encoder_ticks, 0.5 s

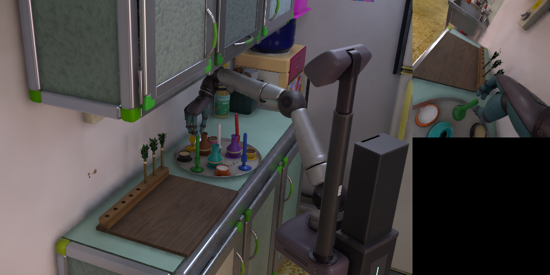R joints 10 47 37 42 12 95 -82, 610 146 174, -5 2 -100, -18 98 3, 20, tips 15 30 124, 23 65 126, 6 64 125, -10 39 65, -21 39 59. Torso joints 549. Base. Camera -867 1236 976, 72 -55 -41, -60 -80 3
2167,2588,2466,2525,2189,3129,1113,20,15,30,124,23,65,126,6,64,125,-10,39,65,-21,39,59,549,0,0,2048

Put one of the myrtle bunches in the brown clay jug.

2127,2617,2460,2430,2190,3172,1173,20,15,29,124,23,65,126,7,64,126,-10,40,66,-21,39,60,549,0,0,2048
